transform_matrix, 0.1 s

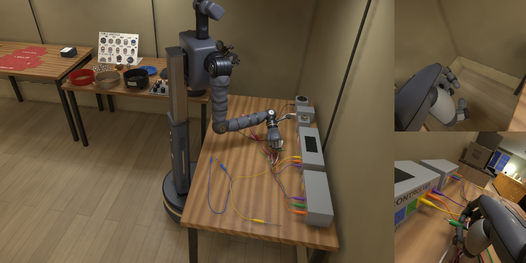R 345 -488 894, 8 -45 -89, -47 -81 36, 0, tips 18 35 106, 19 56 108, 7 45 63, -10 43 56, -22 42 51. L 441 350 1024, 14 -31 -94, -91 -42 0, 12, tips 17 -27 107, 17 -66 108, 6 -44 74, -10 -40 66, -21 -39 60. Base. Camera -518 -1590 2032, 25 76 -60, 95 -32 -1
right matrix: 0.880 -0.468 0.084 0.345 -0.385 -0.805 -0.451 -0.488 0.279 0.365 -0.888 0.894; gripper: 0.000; thumb: 0.018 0.035 0.106; index: 0.019 0.056 0.108; middle: 0.007 0.045 0.063; ring: -0.010 0.043 0.056; little: -0.022 0.042 0.051
left matrix: 0.400 -0.905 0.141 0.441 -0.850 -0.425 -0.311 0.350 0.342 0.004 -0.940 1.024; gripper: 0.012; thumb: 0.017 -0.027 0.107; index: 0.017 -0.066 0.108; middle: 0.006 -0.044 0.074; ring: -0.010 -0.040 0.066; little: -0.021 -0.039 0.060
base: 0.000 0.000 0.000

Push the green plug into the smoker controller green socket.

right matrix: 0.875 -0.478 0.072 0.347 -0.396 -0.795 -0.460 -0.492 0.278 0.374 -0.885 0.890; thumb: 0.019 0.049 0.098; index: 0.022 0.042 0.099; ring: -0.010 0.044 0.056; little: -0.021 0.041 0.052
left matrix: 0.400 -0.905 0.141 0.441 -0.850 -0.424 -0.311 0.350 0.342 0.004 -0.940 1.024; middle: 0.007 -0.044 0.074
